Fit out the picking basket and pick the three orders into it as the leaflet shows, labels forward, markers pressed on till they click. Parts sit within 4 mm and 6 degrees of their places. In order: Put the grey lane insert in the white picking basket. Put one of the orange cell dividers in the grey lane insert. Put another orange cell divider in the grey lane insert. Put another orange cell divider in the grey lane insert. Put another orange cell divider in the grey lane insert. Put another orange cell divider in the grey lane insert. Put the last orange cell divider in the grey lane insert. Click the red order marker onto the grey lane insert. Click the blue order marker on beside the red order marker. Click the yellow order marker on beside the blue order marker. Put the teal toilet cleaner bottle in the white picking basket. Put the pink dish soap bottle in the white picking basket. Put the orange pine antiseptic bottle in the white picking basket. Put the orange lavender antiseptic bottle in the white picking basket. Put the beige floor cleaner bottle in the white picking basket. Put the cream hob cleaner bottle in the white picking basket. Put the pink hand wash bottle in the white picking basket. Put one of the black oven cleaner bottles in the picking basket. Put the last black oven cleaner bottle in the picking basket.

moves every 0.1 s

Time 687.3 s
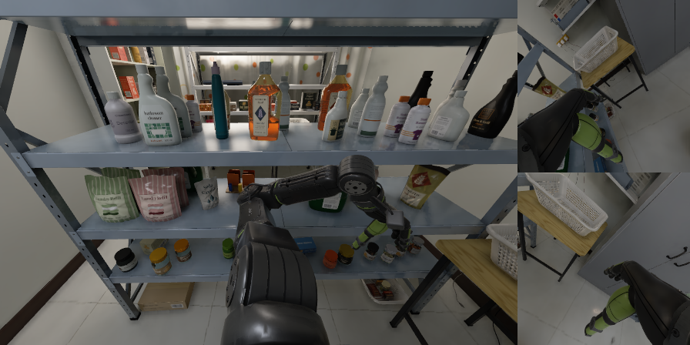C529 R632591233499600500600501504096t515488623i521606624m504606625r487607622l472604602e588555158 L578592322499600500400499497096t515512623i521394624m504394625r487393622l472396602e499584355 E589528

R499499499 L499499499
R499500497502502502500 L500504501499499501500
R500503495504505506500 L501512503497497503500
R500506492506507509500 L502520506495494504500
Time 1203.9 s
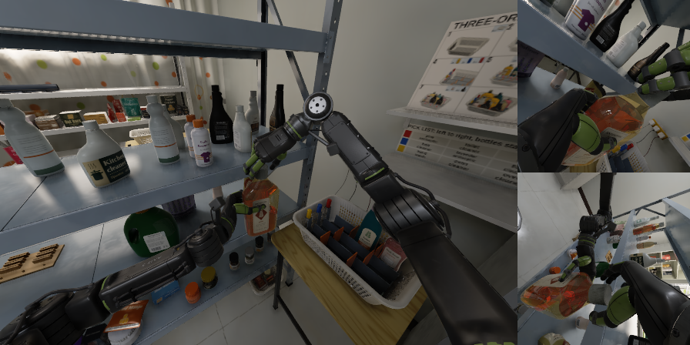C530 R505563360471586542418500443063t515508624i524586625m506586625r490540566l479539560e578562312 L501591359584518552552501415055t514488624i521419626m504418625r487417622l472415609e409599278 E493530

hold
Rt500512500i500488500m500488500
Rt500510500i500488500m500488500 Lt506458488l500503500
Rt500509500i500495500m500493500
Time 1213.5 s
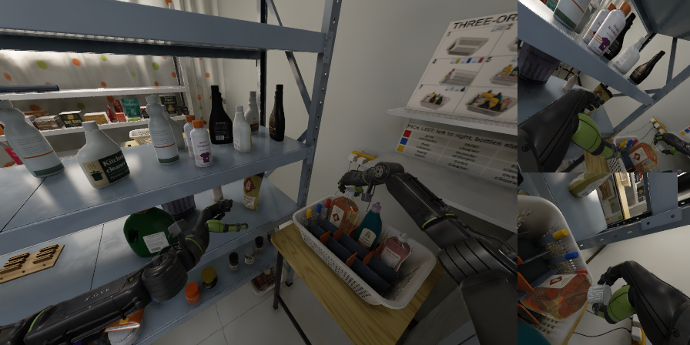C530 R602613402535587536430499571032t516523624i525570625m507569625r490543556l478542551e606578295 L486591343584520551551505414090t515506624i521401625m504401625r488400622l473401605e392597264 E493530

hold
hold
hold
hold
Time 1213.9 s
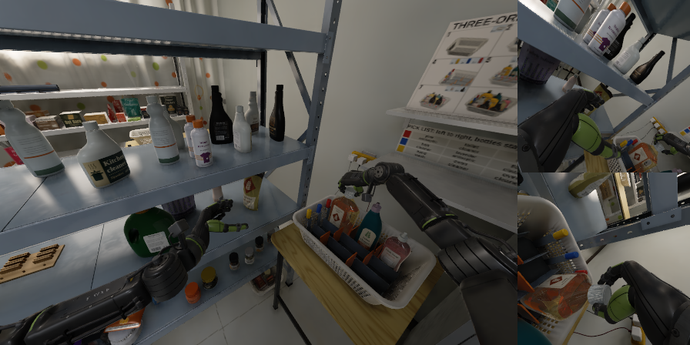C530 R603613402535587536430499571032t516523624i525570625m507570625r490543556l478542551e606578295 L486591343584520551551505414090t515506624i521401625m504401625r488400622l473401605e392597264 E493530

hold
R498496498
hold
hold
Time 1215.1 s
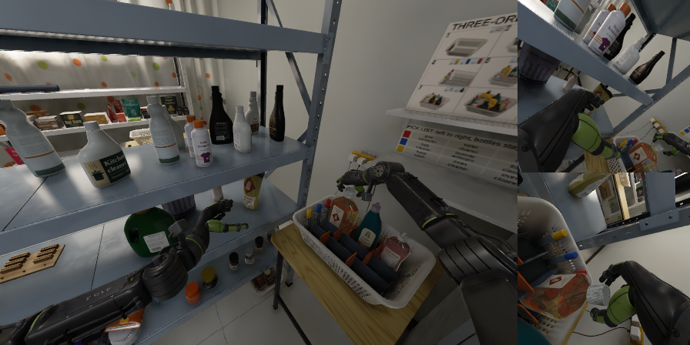C530 R603612402535587536430499571056t516512624i525582625m507582625r490541559l478540554e606578295 L486591343584519551551505414090t515506624i521401625m504401625r488400622l473401605e392597264 E493530

Ri499502500r500499503l501498506
Rm499499500r500501504
hold
R498492497r500501503l500500502
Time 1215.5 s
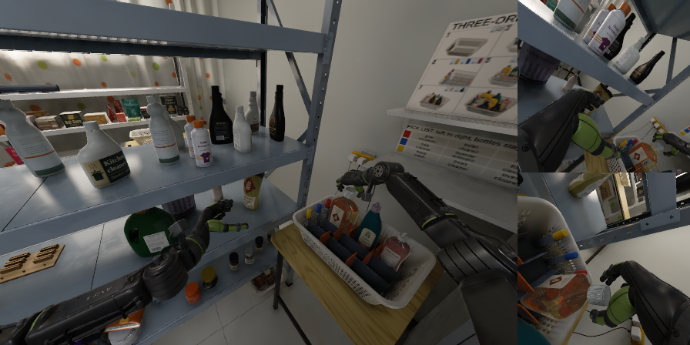C530 R602612402535587536430499571057t516510624i524582625m506583625r490541563l479539558e606578295 L486591343584520551551505414090t515506624i521401625m504401625r488400622l473401605e392597264 E493530

R497480496r500500502
R497473497
R497472497r500499501
R497479497r500499501
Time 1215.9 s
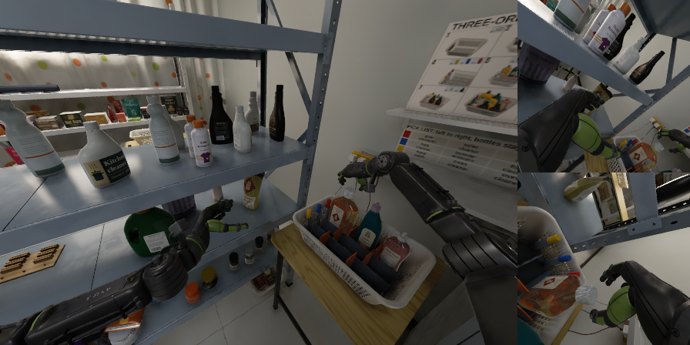C530 R601602401535587536430499571057t516510624i524582625m506583625r490541565l478539559e607575296 L486591343584519551551505414090t515506624i521401625m504401625r488400622l473401605e392597264 E493530

R498490498
R499497498
hold
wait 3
R499499500
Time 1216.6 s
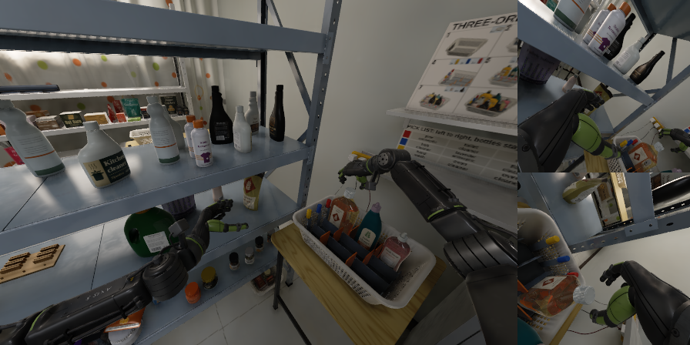C530 R601601401535587536430499571057t516510624i524582625m506583625r490540566l478539559e607574296 L486591343584520551551505414090t515506624i521401625m504401625r488400622l473401605e392597264 E493530

hold
hold
hold
R491494492499500501500 L502494499500503500500
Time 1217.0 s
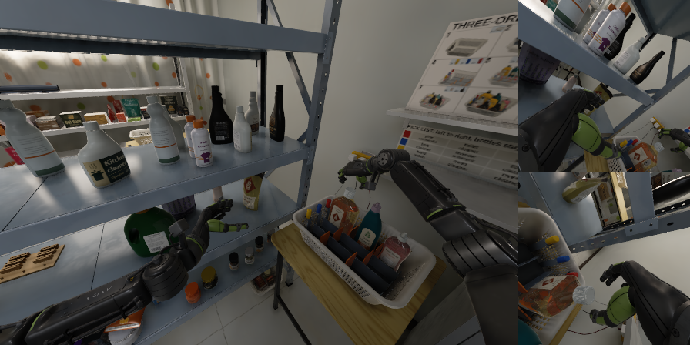C530 R601601401534587535430499571057t516510624i524582625m506583625r490540566l478539559e607574296 L486591343584520550551505414090t515506624i521401625m504401625r488400622l473401605e392597264 E493530

R481489485498501503500 L504488499500506500500
R471492478498503505500e511501490 L505483498501508500500
R463498472497503507500 L505480497501509499500
R460502470496503507500 L505477495501510499500
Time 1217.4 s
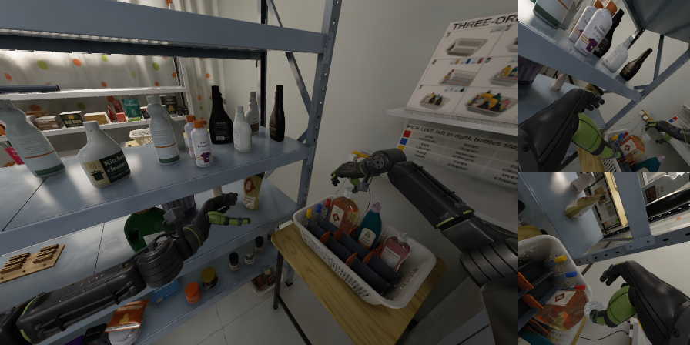C530 R587599391528591531432496573057t516510624i524582625m506583625r490540566l478539559e611575291 L489583342590518540539505408090t515506624i521401625m504401625r488400622l473401605e390592266 E493530

R459502470495503507500 L503475493501511499500
R459502470495503508500 L501473490500511499500
R459502470496503508500 L499472488500511499500e487469499
R459502469496504508500 L499474487501511498500e487469497
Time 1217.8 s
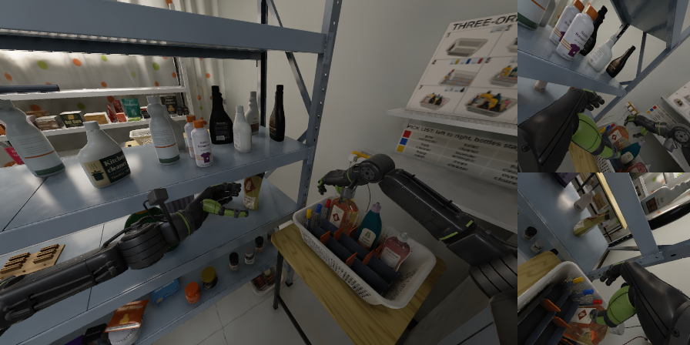C530 R569601378520595524437494577057t516510624i524582625m506583625r490540566l478539559e614578288 L490572338596517524524505403090t515506624i521401625m504401625r488400622l473401605e385581267 E493530

R459502469495503508500 L498476488501509499500e490476496
R460503470495503508500 L498481491500507500500e493480497
R459503470496503508500 L499486493500506499500e495483498
R459503470496503507500 L499492496e496491498
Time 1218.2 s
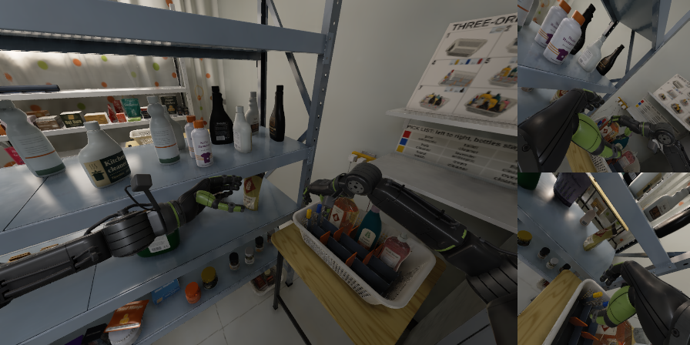C530 R551603364509598517441492581057t516510624i524582625m506583625r490540566l478539559e614580287 L490565334598515514514505401090t515506624i521401625m504401625r488400622l473401605e382572265 E493530

R460502470495503507500
R461502470495503508500
R462502471496503507500
R468502476497502506500
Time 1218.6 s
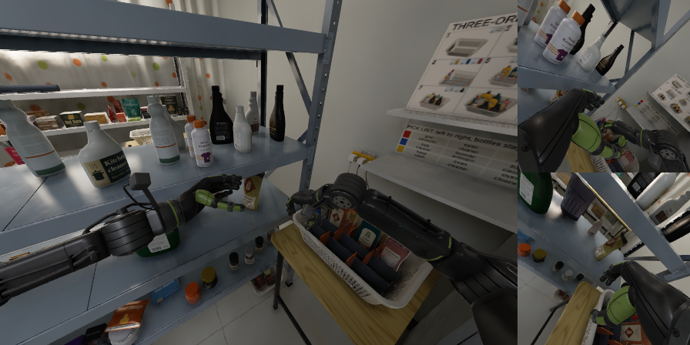C530 R534604351500599510446491584057t516510624i524582625m506583625r490540566l478539559e610584290 L490564334598515514513505401090t515506624i521401625m504401625r488400622l473401605e382571265 E493530

R477501483497502504500
R488500491498501502500t499501500e496500504
hold
R500499499
